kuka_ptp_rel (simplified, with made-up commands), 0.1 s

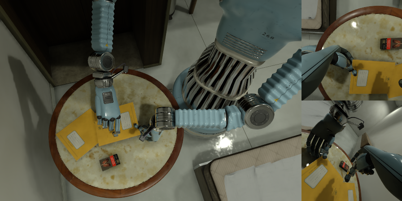R joints 45 85 -62 98 -57 11 118, 566 -302 652, 14 -13 -98, 69 72 0, 37, tips 16 47 128, 16 131 128, 7 69 82, -9 63 71, -20 61 62. L joints 64 1 -55 60 49 -73 148, 510 -213 558, -2 -89 -45, -2 -45 89, 33, tips 16 -65 127, 25 -114 127, 7 -114 127, -11 -114 122, -27 -117 106. Torso joints 227. Camera 757 -65 1501, -38 -17 -91, -49 87 4

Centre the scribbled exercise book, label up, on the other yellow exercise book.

R: PTP_REL {A1 3.48, A2 1.00, A3 -6.23, A4 2.28, A5 -2.54, A6 -4.25, A7 2.85}
R: GRIP(36.2)
L: PTP_REL {A1 -0.44, A2 0.88, A3 0.09, A4 1.29, A5 0.03, A6 -0.46, A7 -0.15}
L: GRIP(33.3)
